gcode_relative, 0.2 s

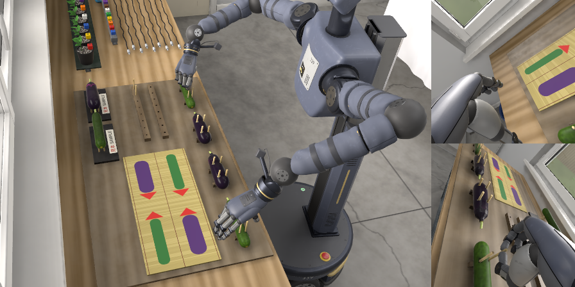R 498 -265 852, 7 12 -99, 32 94 14, 0, tips 17 36 106, 19 53 108, 7 43 70, -10 40 62, -22 40 56. L 430 510 973, 0 0 -100, -97 -22 0, 96, tips 15 12 123, 21 -106 124, 4 -106 125, -13 -107 122, -28 -104 102. Base. Camera 653 1295 2042, -13 -71 -69, -99 12 6

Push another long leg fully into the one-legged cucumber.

T1 G91 G1 X0.1 Y-0.3 Z-3.3
